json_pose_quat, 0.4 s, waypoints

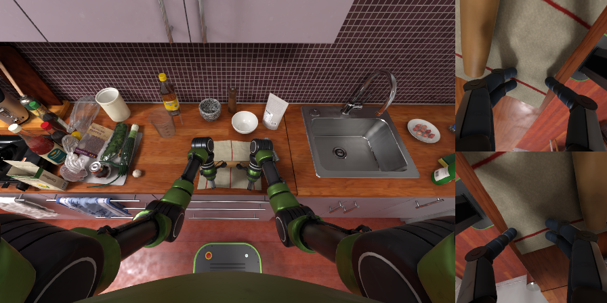R 461 -120 900, 3 -1 -100, 95 -31 3, 46, tips 0 -32 145, 12 31 147, -12 31 147. L 470 84 901, 4 1 -100, -95 -31 -4, 45, tips 0 32 145, 12 -31 146, -12 -31 146. Base. Head 0 60. Camera 101 0 1828, 50 0 -87, 0 -100 0
{"right": {"position": [0.461, -0.120, 0.900], "rotation": [0.012, 0.810, 0.587, 0.011], "gripper": 0.046, "thumb": [0.000, -0.032, 0.145], "index": [0.012, 0.031, 0.147], "middle": [-0.012, 0.031, 0.147]}, "left": {"position": [0.470, 0.084, 0.901], "rotation": [0.016, -0.810, 0.586, -0.011], "gripper": 0.045, "thumb": [0.000, 0.032, 0.145], "index": [0.012, -0.031, 0.146], "middle": [-0.012, -0.031, 0.146]}, "base": [0.000, 0.000, 0.000], "head": [-0.001, 1.050]}

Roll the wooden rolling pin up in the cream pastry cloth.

{"right": {"position": [0.462, -0.120, 0.894], "rotation": [0.010, 0.809, 0.587, 0.010], "thumb": [0.000, -0.032, 0.146]}, "left": {"position": [0.469, 0.084, 0.894], "rotation": [0.012, -0.810, 0.586, -0.010], "gripper": 0.046, "middle": [-0.012, -0.030, 0.146]}, "head": [0.001, 1.049]}
